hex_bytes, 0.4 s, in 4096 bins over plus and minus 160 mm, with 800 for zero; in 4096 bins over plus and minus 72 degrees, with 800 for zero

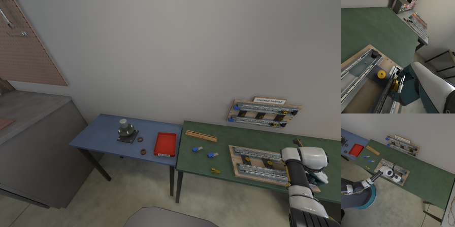R 689 651 252, -8 100 2, 98 8 -19, 20, tips 16 22 124, 15 70 125, 6 44 74, -10 40 66, -21 40 59. Base. Camera 698, 0 64 77, 100 0 0

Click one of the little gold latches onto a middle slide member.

7F180D8C7800800800CAB8008008007F77F27FB800800800800800800800800800800800800
